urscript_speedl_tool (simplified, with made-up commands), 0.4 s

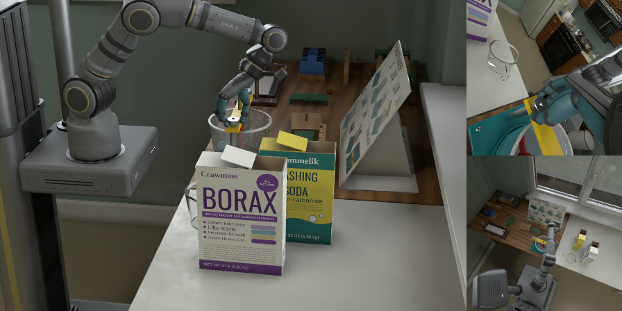R -9 648 1595, -1 100 0, -94 -1 -35, 27, tips 14 18 104, 21 60 105, 2 55 104. Base. Camera 821, -1 42 91, 100 1 0

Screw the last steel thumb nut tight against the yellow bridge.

speedl(in_tool([0.001, 0.000, 0.000, 0.00, 0.00, 0.00]), a=5)
rq_move(122)
set_thumb([-0.004, -0.007, 0.000])
set_index([-0.009, 0.006, 0.000])
set_middle([0.002, 0.016, 0.000])
set_base([0.000, 0.000, 0.000])
